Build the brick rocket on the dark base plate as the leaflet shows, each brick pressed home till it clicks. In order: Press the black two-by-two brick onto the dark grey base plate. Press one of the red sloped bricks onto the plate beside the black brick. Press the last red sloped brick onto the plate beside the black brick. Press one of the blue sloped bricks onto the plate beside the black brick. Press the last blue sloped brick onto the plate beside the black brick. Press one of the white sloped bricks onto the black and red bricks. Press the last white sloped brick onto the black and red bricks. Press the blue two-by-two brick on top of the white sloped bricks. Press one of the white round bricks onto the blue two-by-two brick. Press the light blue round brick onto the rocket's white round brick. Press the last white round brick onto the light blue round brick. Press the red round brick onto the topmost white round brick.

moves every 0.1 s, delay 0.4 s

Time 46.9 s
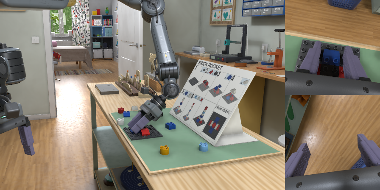C513 R423577403512599502446508416094e376521478 L489600523429567477470501595045e511482571

L475489534499483506500
L470492543499476506500
L472492543499471505500
L480491542501470504500
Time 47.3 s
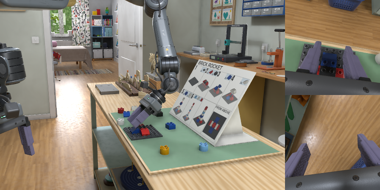C513 R423577403512599502446508416094e376521478 L488593523429566475467501595045e514477574

L487490541502470502500
L495490538502470500500
L499492539504469500500e478488552
L504496539505470499500e479489542
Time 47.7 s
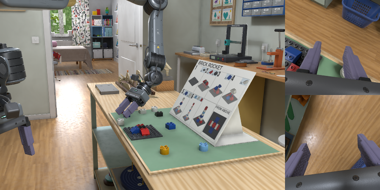C513 R423577403512599502446508416094e376521478 L476589544441561446431497572045e514473612

L509500540505471497500
L512505539505473496500
L513510538505475497500
L511510530504480497500
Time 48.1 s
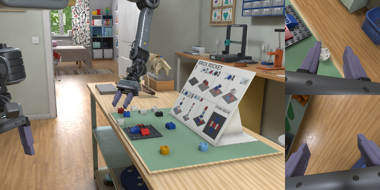C513 R423577403512599502446508416094e376521478 L475585559467564430408494538045e507469630

L508508521503486497500
L505505511501492498500
L502503505501497499500
hold
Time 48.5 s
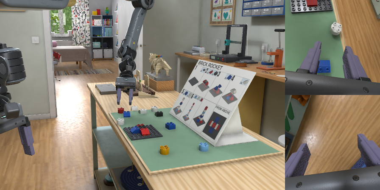C513 R423577403512599502446508416094e376521478 L480588576499570429400497499045e501467639

L501500500500500500500
hold
hold
L500503499
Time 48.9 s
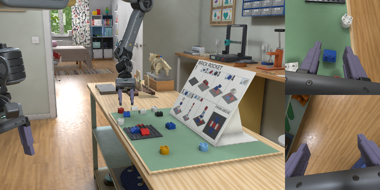C513 R423577403512599502446508416094e376521478 L482590581508572431401500489045e500470640

L500507499
L499514497
L499519496
L500520496
L500518498500499500500
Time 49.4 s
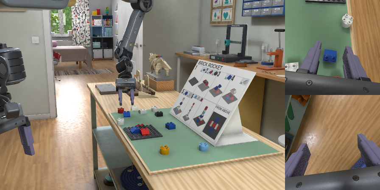C513 R423577403512599502446508416094e376521478 L482590581508572431401500489045e500470640

L500512498
L500506499
L501503500
hold
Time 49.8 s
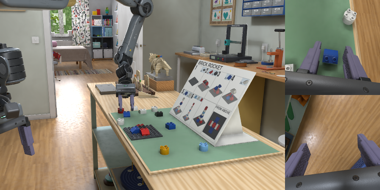C513 R423577403512599502446508416094e375521478 L482598579508572431401500489045e500477636

hold
hold
L500499500500500500460
L500499500500500500460
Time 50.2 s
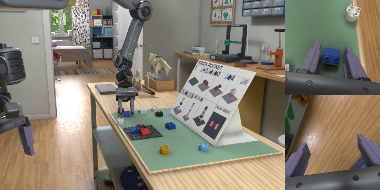C513 R423577403512599502446508416094e376521478 L482601579508572431401500488045e499481635

L500500500500500500460
hold
L500500500500500500467
hold
hold
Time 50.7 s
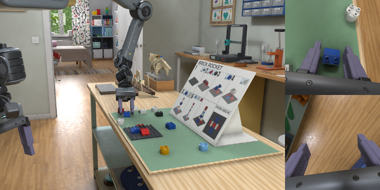C513 R423577403512599502446508416094e376521478 L482601579508572431401500488045e499480635

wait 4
L500496500
L501491499
L505482493500498500500
L509476486500493500500
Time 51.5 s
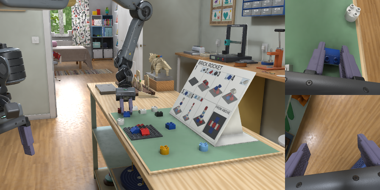C513 R423577403512599502446508416094e376521478 L482601579508572431401500488031e499480635

L514479480500483500500
L516486476500474500500
L516491474500470500500e500516489
L517493474500469500500e500522484
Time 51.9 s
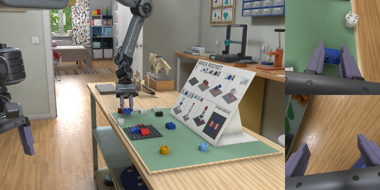C513 R423577403512599502446508416094e376521478 L484595577510572431401500485031e500477636

L518495474500469499500
L518496474500469499500
L517497474500468500500
L517497474500468500500
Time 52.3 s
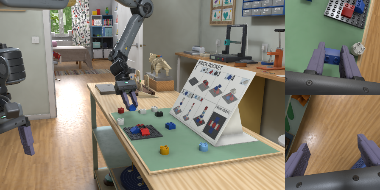C513 R423577403512599502446508416094e376521478 L490590566535572440414500449031e500477635

L518498474500469499500
L517499475500469499500
L517500475501469500500e491531449
L516501474501469500500e499521437
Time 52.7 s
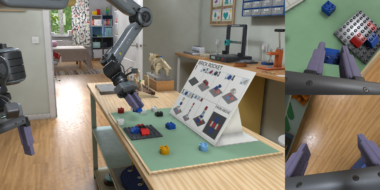C513 R423577403512599502446508416094e375521478 L498588555559572463447500415031e498490627

L517502471500469500500e502512438
L517504471500470499500e495511453
L514509474501479499500e482517474
L509515479500489500500e473521488
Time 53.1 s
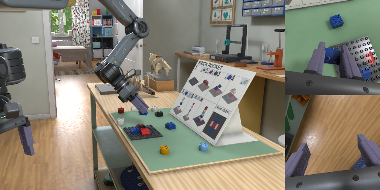C513 R423577403512599502446508416094e375522478 L505587544569572494492500400031e494504610

L502519489500496501500e475519496
L499518496
L499513499
L499507500
